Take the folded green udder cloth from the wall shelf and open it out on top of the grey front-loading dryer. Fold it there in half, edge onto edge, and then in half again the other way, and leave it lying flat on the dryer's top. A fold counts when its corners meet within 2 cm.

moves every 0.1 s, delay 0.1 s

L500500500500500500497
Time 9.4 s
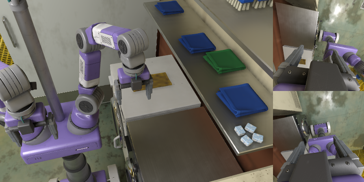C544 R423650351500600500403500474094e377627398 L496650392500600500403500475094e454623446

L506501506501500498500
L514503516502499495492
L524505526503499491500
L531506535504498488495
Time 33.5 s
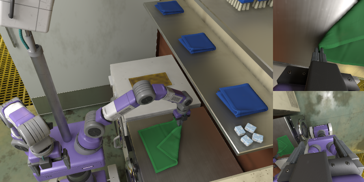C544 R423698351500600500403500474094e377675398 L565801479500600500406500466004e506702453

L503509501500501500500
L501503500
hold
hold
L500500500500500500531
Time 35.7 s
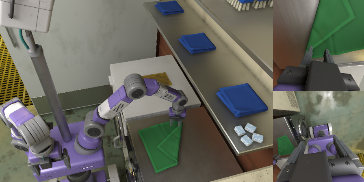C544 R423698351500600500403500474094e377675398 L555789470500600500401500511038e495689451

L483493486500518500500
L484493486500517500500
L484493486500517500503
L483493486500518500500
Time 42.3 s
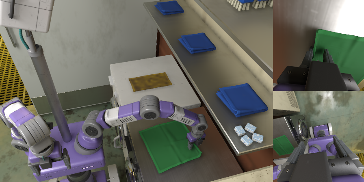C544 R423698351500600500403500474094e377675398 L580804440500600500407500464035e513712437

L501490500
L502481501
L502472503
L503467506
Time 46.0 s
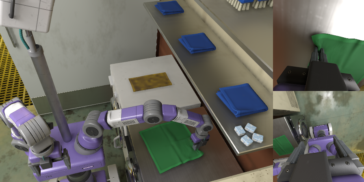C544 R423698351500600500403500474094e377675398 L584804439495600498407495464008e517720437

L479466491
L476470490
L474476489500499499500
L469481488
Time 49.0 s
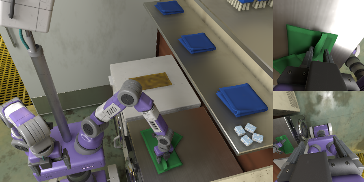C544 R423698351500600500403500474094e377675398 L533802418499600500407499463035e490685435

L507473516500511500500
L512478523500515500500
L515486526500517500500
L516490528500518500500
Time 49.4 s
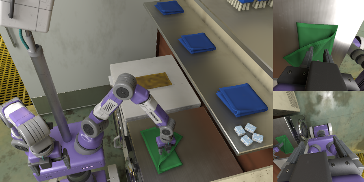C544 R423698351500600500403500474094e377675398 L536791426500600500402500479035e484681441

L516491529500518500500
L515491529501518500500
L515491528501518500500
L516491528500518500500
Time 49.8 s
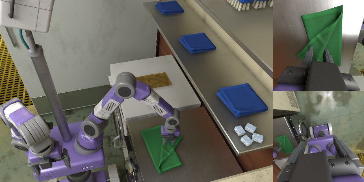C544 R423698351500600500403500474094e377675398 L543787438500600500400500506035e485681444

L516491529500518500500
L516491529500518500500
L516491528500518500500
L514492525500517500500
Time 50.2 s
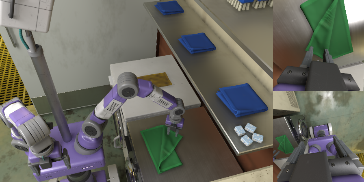C544 R423698351500600500403500474094e377675398 L550783451499600500406499533035e487683445

L512493521500514499500
L508495514500509499500
L503498506500504500500
hold
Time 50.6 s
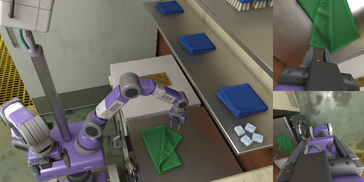C544 R423698351500600500403500474094e377675398 L554780459500600500413500549035e490685447

L500500500
hold
L501506498501501500500
L503517495501502501500
L506529491501503502500
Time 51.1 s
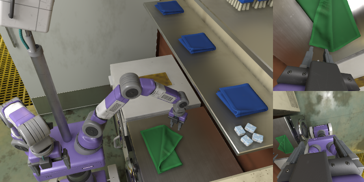C544 R423698351500600500403500474094e377675398 L554781459500600500413500550035e491685446

L508537489502504503500
L508538488502505503500
L507534490501504502500
L505527493501503501500
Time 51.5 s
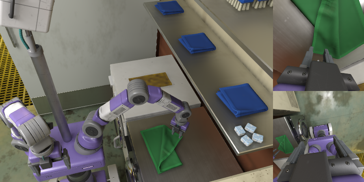C544 R423698351500600500403500474094e377675398 L558798454495600503417494555035e502696442

L503518497
L501513498
L500511500
L498509501500500500492
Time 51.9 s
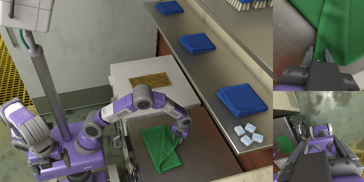C544 R423698351500600500403500474094e377675398 L559805452495600504418493557035e505699441

L497504502
L497501502500500500485
L497501503
L497500503500500500484
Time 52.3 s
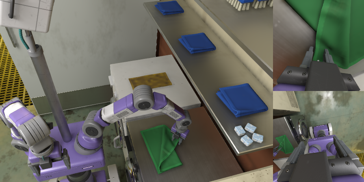C544 R423698351500600500403500474094e377675398 L558807453495600504418493557030e505699442

L497501502
L497501502500500500493
L496500503500500500493
hold
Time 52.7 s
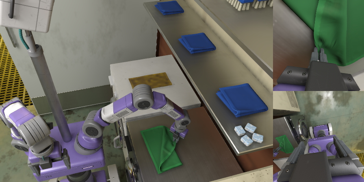C544 R423698351500600500403500474094e377675398 L557807454495600504418493557006e505699442

hold
hold
L496490501500494500500
L492479501500488499500
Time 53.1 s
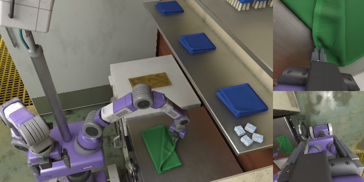C544 R423698351500600500403500474094e377675398 L556807454495600504418493557006e504698442

L487473502500484499500
L483473502499483499500
L479476503499484499490
L475480503500484499500
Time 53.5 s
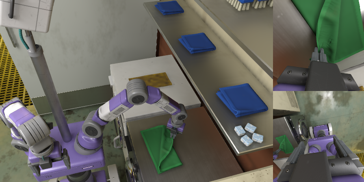C544 R423698351500600500403500474094e377675398 L551797455496600503408495538006e497690444

L470484505500483499500
L467488505500483499500
L465494505500483500500
L464499505500483500500
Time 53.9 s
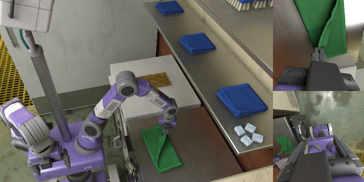C544 R423698351500600500403500474094e377675398 L538789457497600501401497514005e484681447

L466506506500482499500
L468511505500483499500
L473516504500484499500
L478519504500485499500
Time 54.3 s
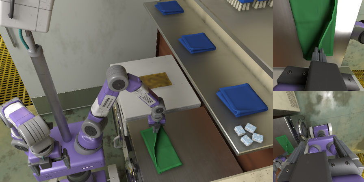C544 R423698351500600500403500474094e377675398 L523791459498600501401498488005e475677451

L484520503500488499500
L490519502500492500500
L493517501500494500500
L495515501500495500500
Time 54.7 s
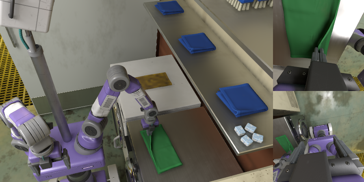C544 R423698351500600500403500474094e377675398 L516800460499600500404499471005e477678451

L497509501
L499503500
hold
hold
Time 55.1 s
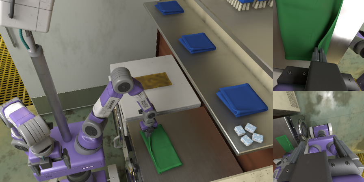C544 R423698351500600500403500474094e377675398 L514804460499600500406499467005e481679450

L500500500500499500530
hold
hold
hold
hold
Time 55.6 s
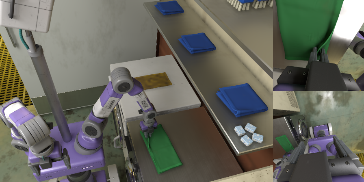C544 R423698351500600500403500474094e377675398 L514804460499600500406499467021e481679450

hold
hold
L500492500
L499480500500499500500
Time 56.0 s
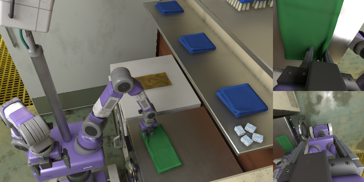C544 R423698351500600500403500474094e377675398 L514804460499600500406499466035e481679450

L498473501500494499500
L497474503500488500500
L498481505500484500500
L500488506500483500503
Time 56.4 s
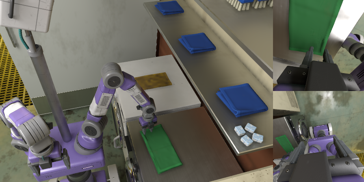C544 R423698351500600500403500474094e377675398 L513793461500600500411500455035e470675453

L500492506500482500500
L500493506500482500500
L500493506500482500500
L501492506500482500500
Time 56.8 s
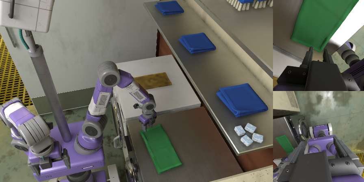C544 R423698351500600500403500474094e377675398 L513789464500600500426500433037e466674454

L501492506500482500500
L500493506500482500500
L500493506500482500500
L500493506500483500500
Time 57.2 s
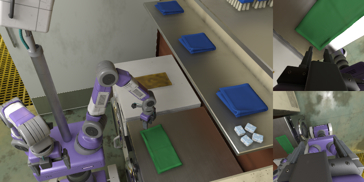C544 R423698351500600500403500474094e377675398 L513786467500600500447500415038e463673454

L500492507500483500500
L500492507500482500500
L500493506500482500500
L500493506500482500503
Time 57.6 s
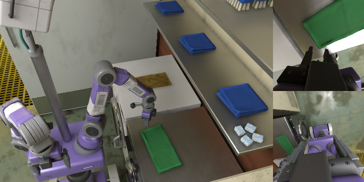C544 R423698351500600500403500474094e377675398 L513782470500600500472500404038e461672454

L500493506500482500500
L500493506500482500500
L500493505500484500500
L501494505500487500500
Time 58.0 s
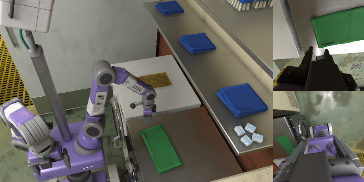C544 R423698351500600500403500474094e377675398 L513779472500600500499500400038e460672454

L500496503500491500500
hold
hold
hold
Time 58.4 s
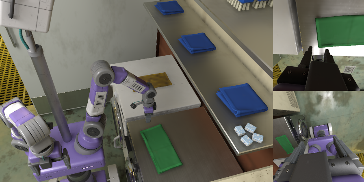C544 R423698351500600500403500474094e377675398 L513778473500600500510500400041e459672453

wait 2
L503513500497496500500
L505526500495492499500
L508536499493488498500
L508541498492486498500
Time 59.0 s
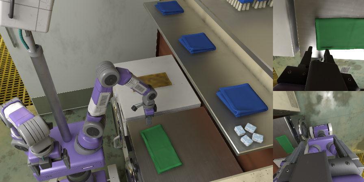C544 R423698351500600500403500474094e377675398 L515786473501600495518495402041e464673453

L508539499492487498500
L507534500494489498500
L505524501497493499500
L502516500498497499500
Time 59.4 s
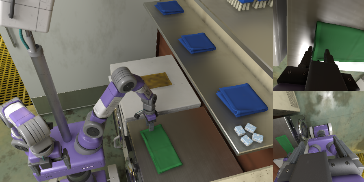C544 R423698351500600500403500474094e377675398 L518803473505599485535484408041e485682452

L500512499499499499500
L499511499500500500491
L501506498
L502501497500500500483
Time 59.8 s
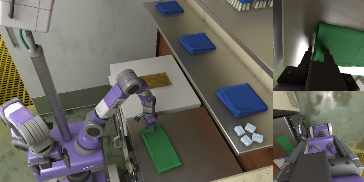C544 R423698351500600500403500474094e377675398 L518807473506599485536484408040e489685452

L503501495
L503501494500500500479
L502499496
L501499496500500500492
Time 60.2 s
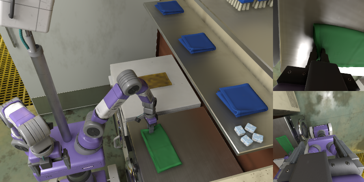C544 R423698351500600500403500474094e377675398 L519807471506599485536484408016e489685452

L502500495500500500492
L502500495
hold
hold
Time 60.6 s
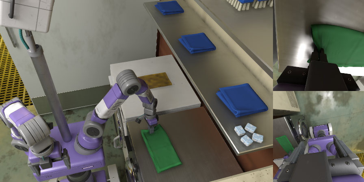C544 R423698351500600500403500474094e377675398 L520806469506599485536484408008e488684451

hold
hold
L501487496
L503474491501500501500
L505466484503501501500
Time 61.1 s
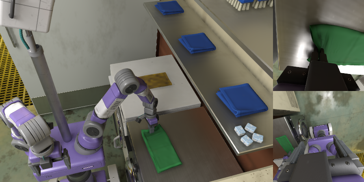C544 R423698351500600500403500474094e377675398 L520803468506599485536484408008e486683451

L507465479503501501500
L509470476502500501500
L510477474502500501500
L511481468502500501500
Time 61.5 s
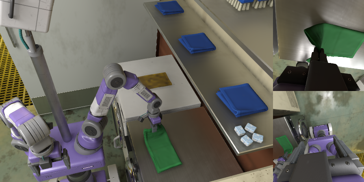C544 R423698351500600500403500474094e377675398 L523789458504599489536488407008e472676453

L513484462503500501500
L514489460503500501500
L515495459502500501500
L515501458502500501500
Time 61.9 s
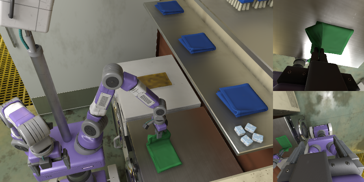C544 R423698351500600500403500474094e377675398 L529783442503600493535493407008e470675452

L514507458502500501500
L513514461502501501500
L512520465502501501500
L510522472
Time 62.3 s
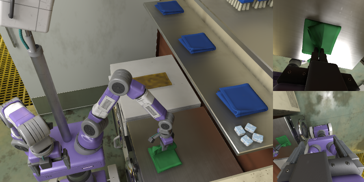C544 R423698351500600500403500474094e377675398 L535787425501600497534497406008e479678445

L507522481501500500500
L504521487501500500500e517511491
L503520491501500500500
L503519494501500500500
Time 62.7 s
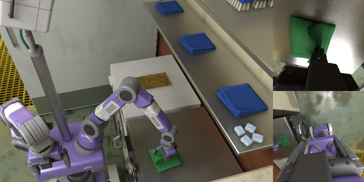C544 R423698351500600500403500474094e377674398 L538796417500600499534499406008e489684439

L502516495
L501509497
hold
hold
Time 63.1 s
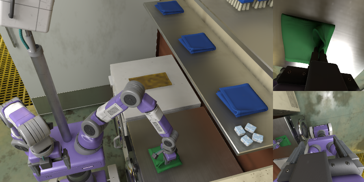C544 R423698351500600500403500474094e377674398 L539802415500600500534500406008e493687436

hold
L502501495
L504500491500500500527
L503500492
hold
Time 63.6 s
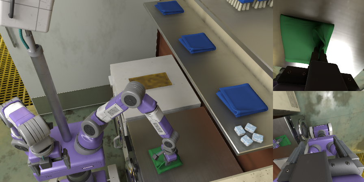C544 R423698351500600500403500474094e377674398 L540802413500600500534500406008e494688435

hold
hold
hold
L500498500
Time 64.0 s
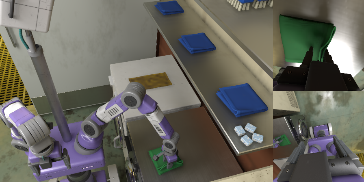C544 R423698351500600500403500474094e377674398 L540802412500600500534500406035e494688435

L500488500
L500477498
L499467497
L498461497
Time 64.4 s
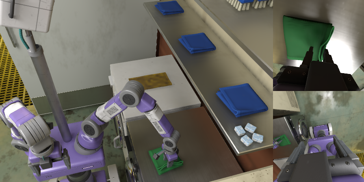C544 R423698351500600500403500474094e377674398 L540797412500600500534500406035e492686436

L497457498
L496458498
L496467498
L497478499
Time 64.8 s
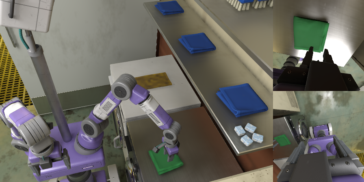C544 R423698351500600500403500474094e377674398 L539779411500600499534499406035e483680441

L499489499
hold
hold
hold
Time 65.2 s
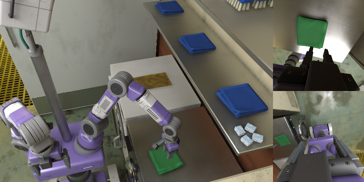C544 R423698351500600500403500474094e377674398 L538773410500600500534500406035e480678442

hold
hold
hold
hold
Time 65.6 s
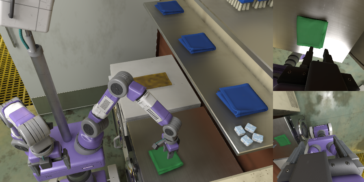C544 R423698351500600500403500474094e377674398 L538773410500600500534500406035e480678442

hold
hold
hold
hold
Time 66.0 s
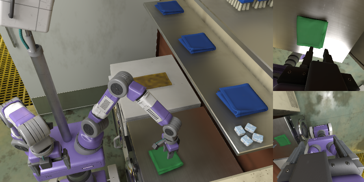C544 R423698351500600500403500474094e377674398 L538773410500600500534500406035e480678442

done
